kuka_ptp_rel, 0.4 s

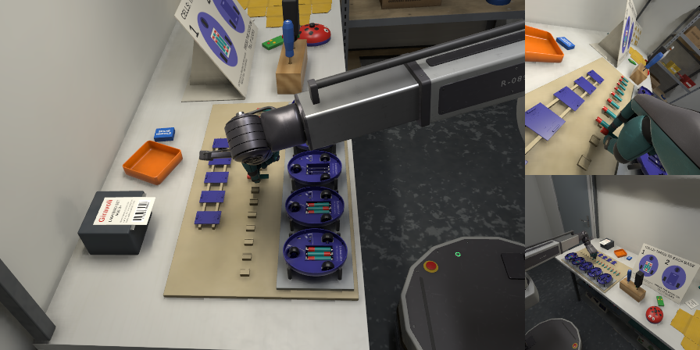R joints -14 83 174 -36 -93 106, 693 51 57, 0 0 -100, 0 -100 0, 0, tips 15 40 121, 16 61 122, 7 33 74, -8 29 67, -17 31 60. Torso joints 689. Base. Camera 546 790 778, 13 -71 -69, -99 -8 -10

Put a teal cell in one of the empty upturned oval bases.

PTP_REL {A1 0.52, A2 2.03, A3 -89.8, A4 -0.16, A5 -1.34, A6 -1.61}
SET_thumb({thumb_x 0.7, thumb_y 0.9, thumb_z 0.6})
SET_index({index_x -0.7, index_y -1.2, index_z 0.0})
